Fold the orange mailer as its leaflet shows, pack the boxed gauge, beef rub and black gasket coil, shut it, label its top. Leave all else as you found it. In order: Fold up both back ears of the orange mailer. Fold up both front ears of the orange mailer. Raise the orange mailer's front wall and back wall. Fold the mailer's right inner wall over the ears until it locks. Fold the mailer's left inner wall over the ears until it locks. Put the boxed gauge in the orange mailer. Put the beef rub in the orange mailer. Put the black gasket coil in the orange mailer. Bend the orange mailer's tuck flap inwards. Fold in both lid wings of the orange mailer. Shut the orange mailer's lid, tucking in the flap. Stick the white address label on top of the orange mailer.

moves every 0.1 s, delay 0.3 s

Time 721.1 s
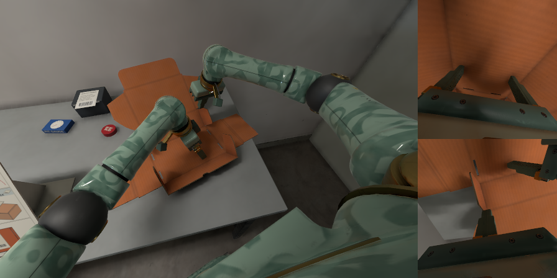C551 R495607375473593525416490446000e573562332 L490627341526595517447499585100e446580266

R512513483 L496494495498501502500
R504510494 L492476489497500503500
R500506500 L484463479496500506500
R499505500 L475465468494500509500
L472469464493500511500
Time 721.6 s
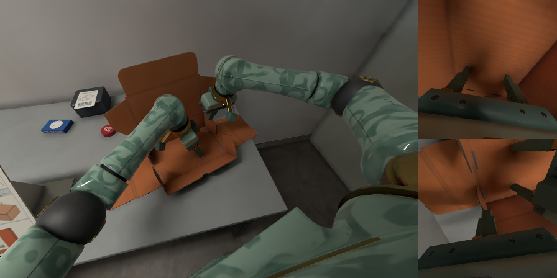C551 R503610361473593524416490446000e586562327 L489625339524596515448500585075e445580265

L471471464493500511500
L470473462492500511500
L469477461492500511500
L469488459
L470500461497500503500
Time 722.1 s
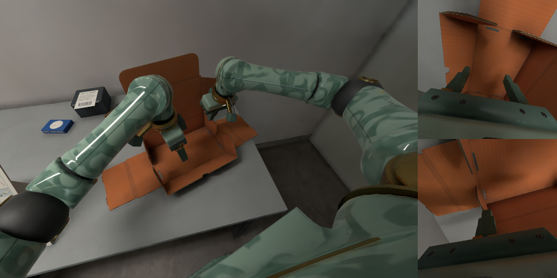C551 R503610361473593524416490446000e587562327 L477608322508599507447499585075e431576264

L479511476
L489515495498500500493
L490511514e506511499
L485503526499500500489e509505503
L481509530e512508504
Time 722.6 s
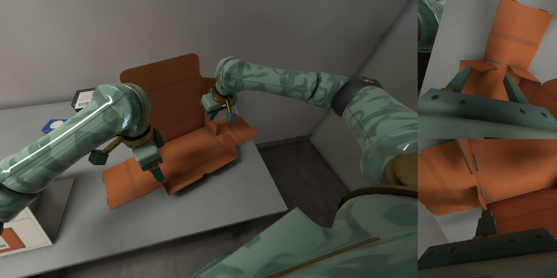C551 R504610361474593524416490446000e587562327 L464606306500600501447499585075e412569259

L482514529501500501500
L488518519
L494519508
L498517501
hold
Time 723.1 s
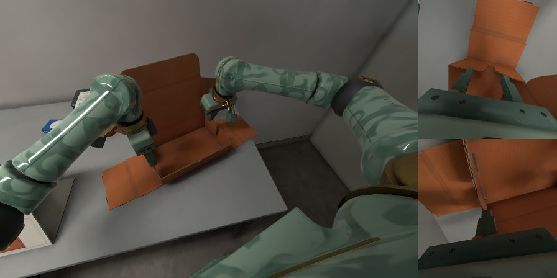C551 R503610361473593524416490446000e587562327 L456609318501600499447502585062e416572260

hold
R495502498
R491499495499500500500
R492492496495500497500
R500484501490499494500
R519487506489499494500
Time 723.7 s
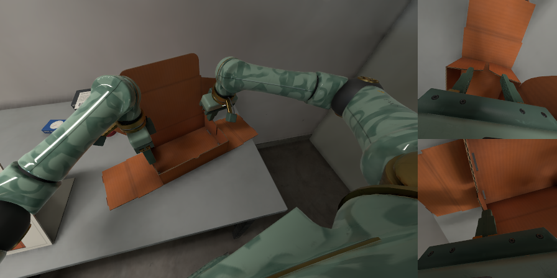C551 R503610361473593524416490446000e586562327 L455610320501600499447501585061e418573260

R538497511490499494500
R547508514493500494500
R546514516495500494500
R544519517496500494500
R544522517497500494500
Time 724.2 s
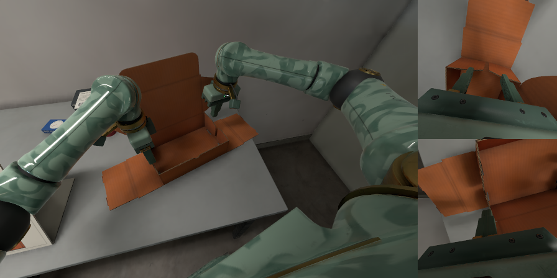C551 R509606362481598510416489447000e586558329 L455610320501600500447500585061e418573260

R543523517498500494500
R543522517498500493500
R543522518498500493500
R539521516498500494500
R525513510
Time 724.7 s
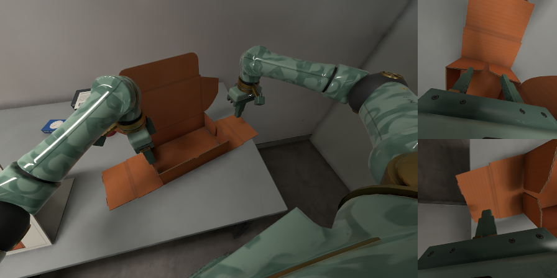C551 R533616370492600503415494447000e594558325 L455610320500600500447500585061e418573260

R509504504
hold
hold
hold
R499506499
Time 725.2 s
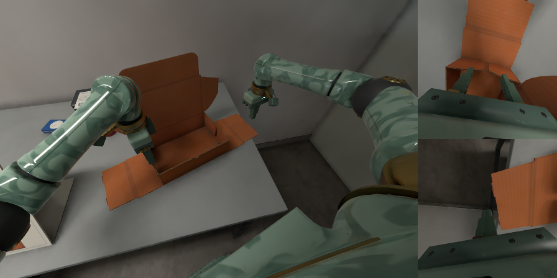C551 R549624377499600500415499447000e596559323 L455610320500600500447500585061e418573260

R499512499
R499514499
R498512499
R496508498
R495504497
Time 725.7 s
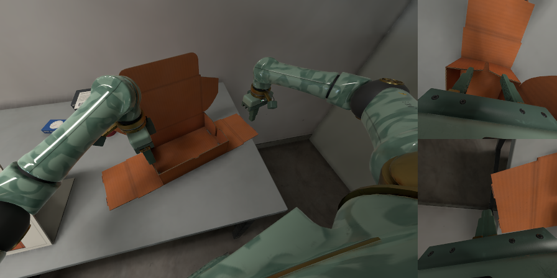C551 R549627376500600500415500448000e596560323 L455610320500600500447500585061e418573260

R493501496
R491500495
R492499495
R494498496499500501500
R494496497496500505500
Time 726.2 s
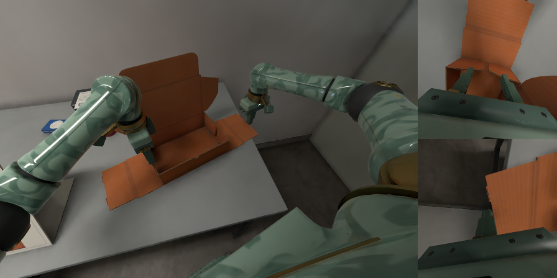C551 R546630375500600500415500448000e595562323 L455610320500600500447500585061e418573260

R494494497493500510500
R495494497491499515500
R496494497490499517500
R496493498489500517500
R496491498489500517500
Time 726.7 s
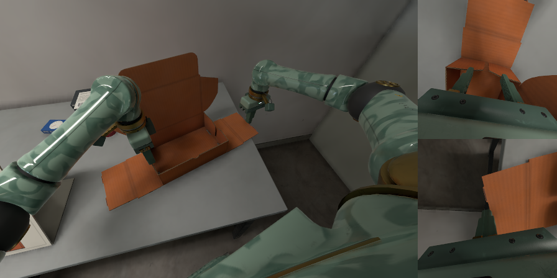C551 R545628374492600495415490448000e595562323 L454610320500600500447500585061e418573260

R495491498490500517500
R494492497490500517500
R492493496490500517500
R490494495490500517500
R488495493491500515500
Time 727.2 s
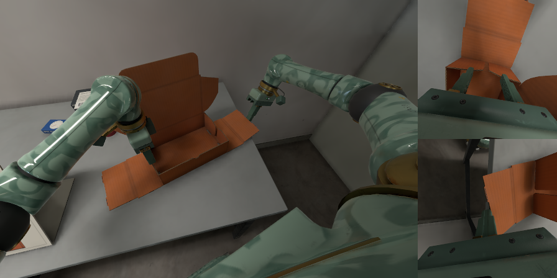C551 R544624374463590477423456453000e595563322 L455610320500600500448500585061e418573260

R488494493493500513500
R491487495496500507500
R493479496499500501520
R491473495
R488472493500500500537
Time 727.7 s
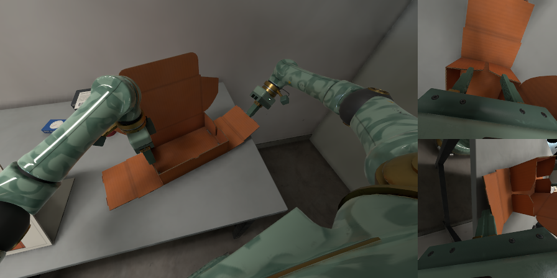C551 R540621371442573464438432461000e592566323 L455610320500600500447500585061e418573260

R484474491e508487499
R481478489500500500536
R478484487
R475490485
R470494482
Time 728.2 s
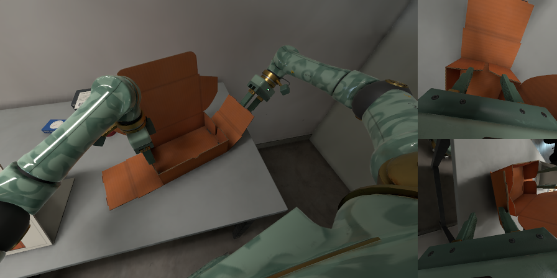C551 R533607367442574465437432461064e596561322 L454610320500600500448500585061e418573260

R465493479
R465492479
R468494481500500499500
R472504483
R475514484500499500495
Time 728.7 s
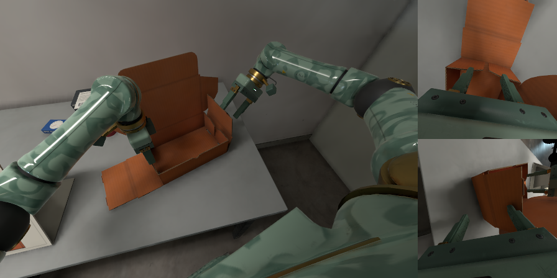C551 R518602358442574465437432461085e597560322 L455610320500600500448500585061e418573260

R480520487501499500500
R484520490501500498494
R490515494503500495500
R496509498506500491500
R498507499507500489500
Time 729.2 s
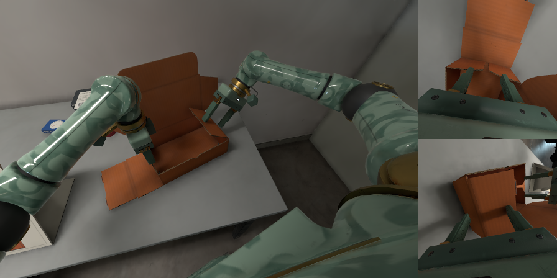C551 R505607349443575466436434460074e592563324 L455610320500600500448500585061e418573260

R498507500507500488496
R499506500507499487500
R499506499508499486495
R500507500509500485500
R499507500509500485496
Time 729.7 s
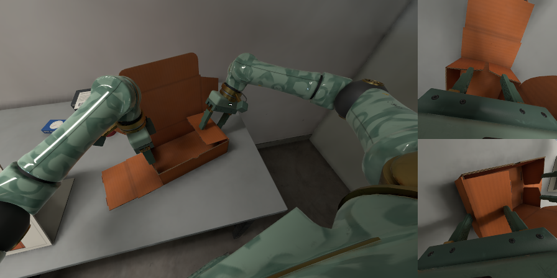C551 R503611348458587474426450455070e589563326 L454610320500600500448500585061e418573260

R500507501509499485500
R500506500509499485494
R501507501510500485500
R501508501509500486491
R502511502506500491500
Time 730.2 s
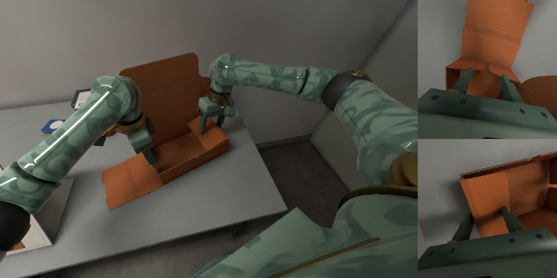C551 R504614349483598490416480449055e581560330 L455610320500600500448500585061e418573260

R501514501
R501512501
R501507501499500500500
hold
hold
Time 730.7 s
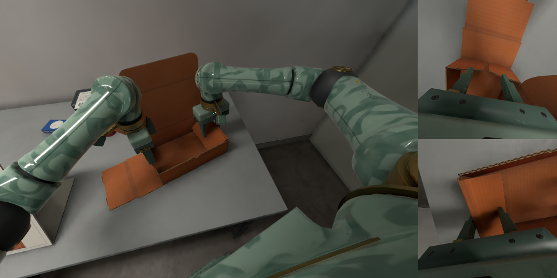C551 R505618349500600501415500448046e574559332 L455610320500600500448500585061e418573260

R501512502506500504497
R501520504513500508490
R503516506516500510484
R503508506516500510481
R502504506516500511500
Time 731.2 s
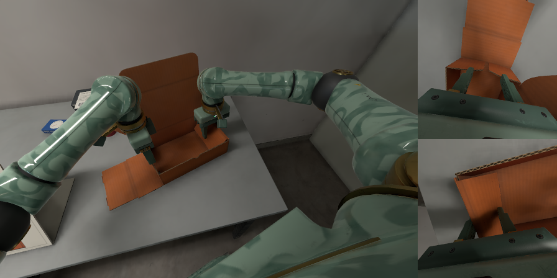C551 R505621351496600507415500448037e575560332 L455610320500600500448500585061e418573260

R503504507517501510500
R503505508518501509500
R504505509518501508490
R504505509512501504490
R504505509507501500490
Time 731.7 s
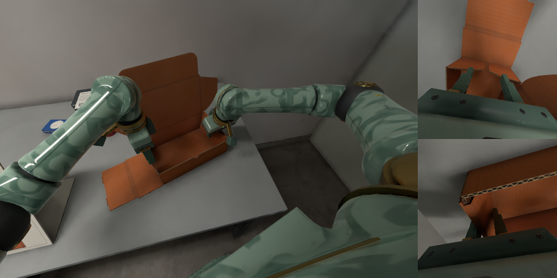C551 R506622353477592533415498447023e588564326 L455610320500600500447500585061e418573261

R503505508504501497490
R503504508
hold
hold
R503503508
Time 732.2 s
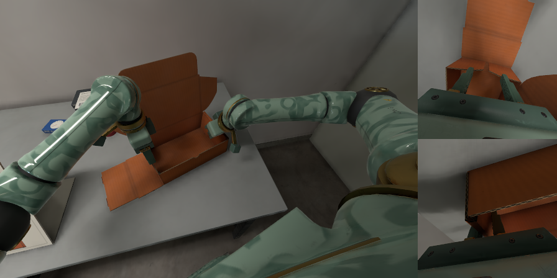C551 R506622353469585543415496447018e594565323 L455610320500600500447500585061e418573261

R503502508
R503501508
R503501507
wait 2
R497503506502500496510
R492504505500499495513
R493507502496499493500
R498509500492500492500
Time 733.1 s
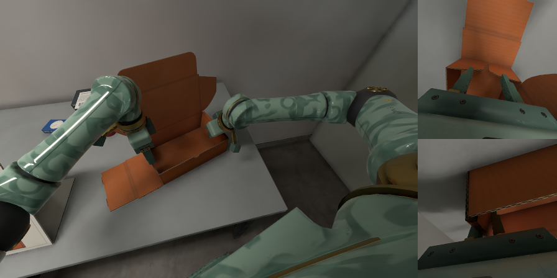C551 R506621353469585543416496447017e594565323 L455610320500600500447500585061e418573260

R500511499490500492500
R500510499491500493492
R501507500494500496500
R502504500497500499490
R503503501
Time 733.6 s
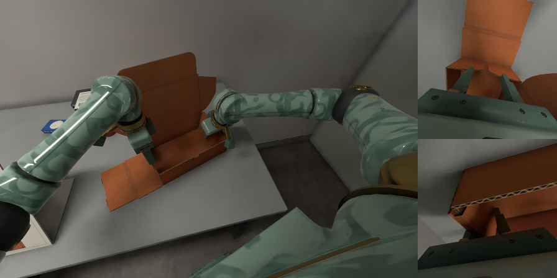C551 R504625354478592534416500445031e587566326 L455610320500600500447500585061e418573260

R503503501500500499490
R504502502500500498490
R504502502500500498491
hold
hold
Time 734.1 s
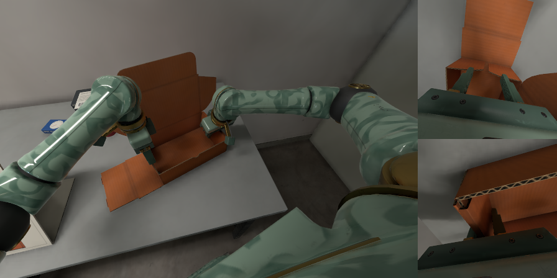C551 R505625354479594529416498446019e586566326 L455610320500600500448500585061e418573260

R503502501501499497500
R502502501501499497494
hold
hold
R502501501499500500500
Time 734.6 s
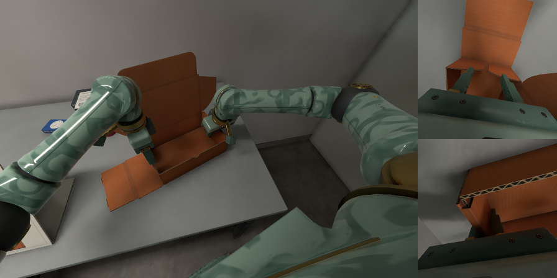C551 R506625354479594528416498446015e587565326 L455610320500600500448500585061e418573260

R502500501498500501500
R502500501499500501504
hold
hold
R499500500502500500510
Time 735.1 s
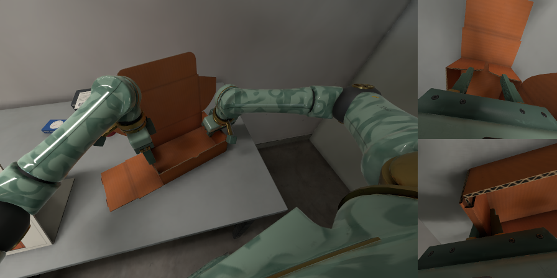C551 R506625355478594527416496446012e588565326 L455610320500600500448500585061e418573260

R498500501504500500500
R498500501505500500500
R499500500505500501488
R500500500
R502500501500500502500
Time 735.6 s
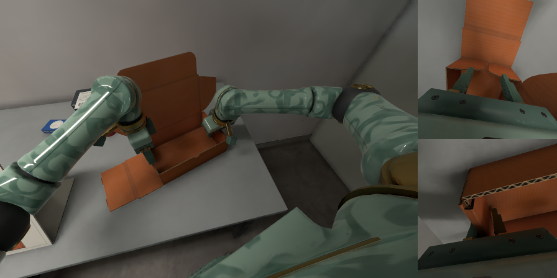C551 R506625355479593530416498446021e588566326 L455610320500600500448500585061e418573260

hold
R500500500
hold
hold
hold
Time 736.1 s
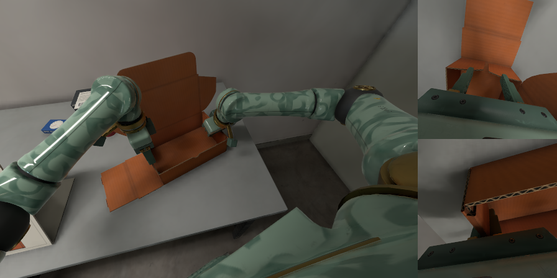C551 R506625355477591534416499446010e589566325 L455610320500600500448500585061e418573260

hold
R500501500506500503500
R500502500511500506500
R500505500509500506500
R500510500506500504500e505503496
R500514499
R500516499
R500517499
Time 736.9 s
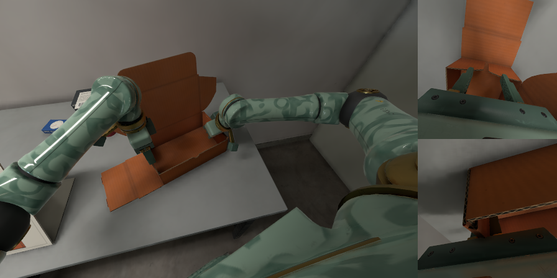C551 R506625355473587542416500446010e591567324 L455610320500600500448500585061e418573260

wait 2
R500511499502500501500
R500505499
R500500499501500501500
R500497499500500501497
R499496500
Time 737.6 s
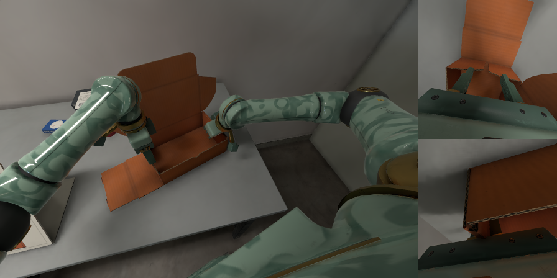C551 R506625355473587542416500446010e591566324 L455610320500600500447500585061e418573260

hold
R499498500500499502500
hold
hold
hold
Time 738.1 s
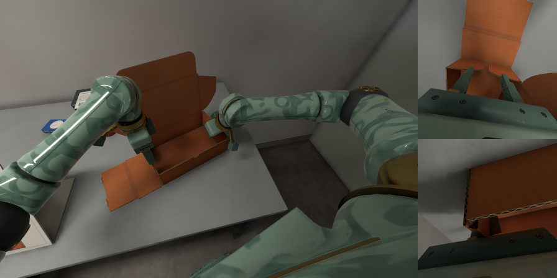C551 R506624355474587541416500446010e591566324 L455610320500600500448500585061e418573260

hold
R499501500502499503500
R499504500503499504500
R499508500
R499511500504500503500
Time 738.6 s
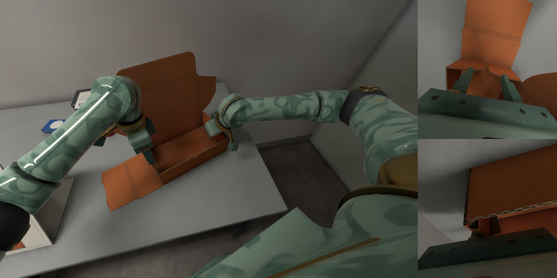C551 R506624355474587542416501446009e591566324 L455610320500600500448500585061e418573260

R499514500
R499517500
R499518500
hold
hold
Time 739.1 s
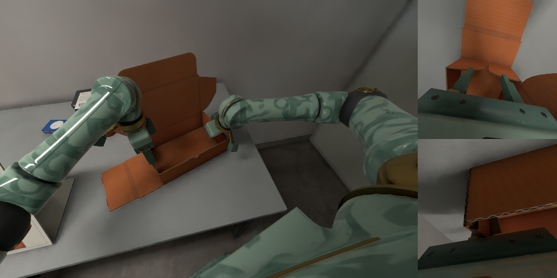C551 R506625355474587542416501446009e591566324 L455610320500600500448500585061e418574261

R499519500503500503505
hold
R499519501
hold
hold
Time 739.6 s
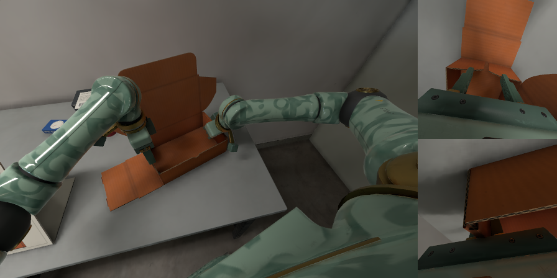C551 R506625355473587542416500446014e591567324 L455610320500600500447500585061e418574261

R500517501504500502497
hold
hold
R499510501500500500500 L508509500500499500500
R499504501496500498497 L512504502500498500500
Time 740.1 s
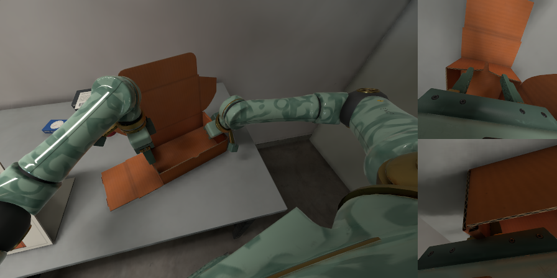C551 R506625355473587542416500446011e591567324 L455610320500600500447500585061e418574261

R498501502498500499500 L511494502
R499500501 L504485499500498501460
R501500499 L494485493501492501460
R502501499499500500497 L488494488500486500460
R503501499 L486500485500483499475e481500488
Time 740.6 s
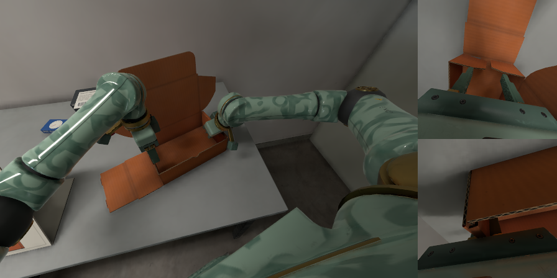C551 R506625355475589539416500445009e590566324 L458608320500600500446500584062e419572261

R505501499 L487501484500482500500e481501487
R507501499500499500500 L489502483500481500500e482499488
R508501498 L490502483499481500500e483498489
R509501498 L492504483499481500500
R510500498500499500500 L494505483500481500500
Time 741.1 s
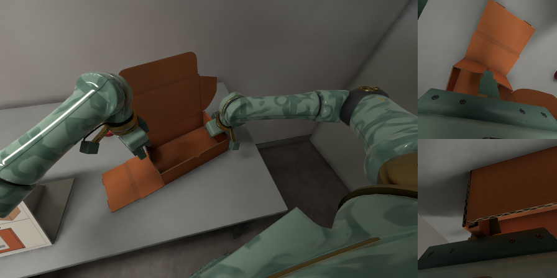C551 R508625355475589538416500445009e591566323 L452605314500600501425499566000e411569258

R511500498 L496506484500482500500
R511500498499499500500 L498506485499482500500
R511501498499499500500 L498507485499481500500
R512501498500499500500 L498508485500481500500
R512501498500499500500 L499510486500481500500e493505490
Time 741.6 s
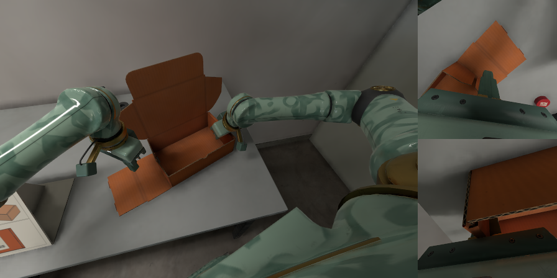C551 R513625354474589538417500444009e596564321 L449608305500600501407500537000e403568252

R512500498499499500500 L499510486499481500500e494506491
R511500498499499499500 L498511486499481500500
R510501498499499500500 L497511486500482500500
R509501498500499500500 L496510486500482500500
R509501498 L495510487500482500500
